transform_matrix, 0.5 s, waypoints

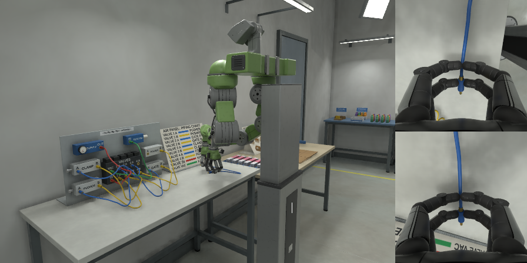R 509 -221 34, 0 0 -100, -38 92 0, 0, tips 18 -9 132, 18 7 131, -18 11 130, -18 -12 130. L 348 -87 56, 0 0 -100, -99 16 0, 0, tips 18 9 131, 18 -6 131, -18 -11 129, -18 12 130. Base. Camera -611 1202 578, 63 -76 -16, -77 -64 -2
right matrix: -0.924 -0.382 0.002 0.509 -0.382 0.924 0.000 -0.221 -0.002 -0.001 -1.000 0.034; gripper: 0.000; thumb: 0.018 -0.009 0.132; index: 0.018 0.007 0.131; middle: -0.018 0.011 0.130; ring: -0.018 -0.012 0.130
left matrix: -0.165 -0.986 0.002 0.348 -0.986 0.165 0.003 -0.087 -0.003 -0.002 -1.000 0.056; gripper: 0.000; thumb: 0.018 0.009 0.131; index: 0.018 -0.006 0.131; middle: -0.018 -0.011 0.129; ring: -0.018 0.012 0.130
base: 0.000 0.000 0.000

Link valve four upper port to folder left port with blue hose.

right matrix: -0.952 -0.306 0.003 0.508 -0.306 0.952 -0.003 -0.185 -0.002 -0.004 -1.000 0.118; thumb: 0.018 0.014 0.113; index: 0.018 -0.025 0.102; middle: -0.018 -0.018 0.106; ring: -0.018 0.018 0.106
left matrix: -0.430 -0.903 0.001 0.357 -0.903 0.430 -0.002 -0.045 0.002 -0.002 -1.000 0.120; thumb: 0.018 -0.013 0.113; index: 0.018 0.025 0.101; middle: -0.018 0.017 0.106; ring: -0.018 -0.017 0.106
